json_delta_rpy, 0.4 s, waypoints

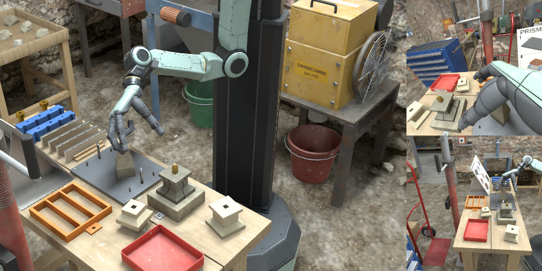R 530 -138 168, 35 62 -70, 87 -49 0, 113, tips 20 -10 148, 31 122 150, 8 122 150, -14 48 80. Camera 1648 457 1023, -78 -28 -56, -34 94 0

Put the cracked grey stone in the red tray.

{"arm": {"position": {"x": 34.1, "y": 79.5, "z": -5.5}, "rotation": {"roll": 1.1, "pitch": -1.0, "yaw": 9.2}, "thumb": {"thumb_x": 0.0, "thumb_y": 1.7, "thumb_z": 0.2}, "index": {"index_x": 0.1, "index_y": -0.7, "index_z": -0.1}, "middle": {"middle_x": 0.0, "middle_y": -1.0, "middle_z": 0.0}, "ring": {"ring_x": 0.0, "ring_y": 0.0, "ring_z": 0.1}}}
